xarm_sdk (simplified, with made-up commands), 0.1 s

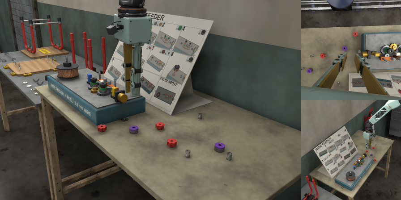R 833 127 970, 0 1 -100, 18 98 1, 34. Base. Camera 309 -644 1308, 57 73 -38, 79 -61 1
arm.set_servo_cartesian([832.8, 127.0, 969.6, 179.3, -0.3, 169.8])
arm.set_gripper_position(165)
base.move(0.0, 0.0, 0.0)

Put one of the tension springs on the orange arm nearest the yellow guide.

arm.set_servo_cartesian([836.9, 71.9, 955.6, 179.9, -0.1, 169.3])
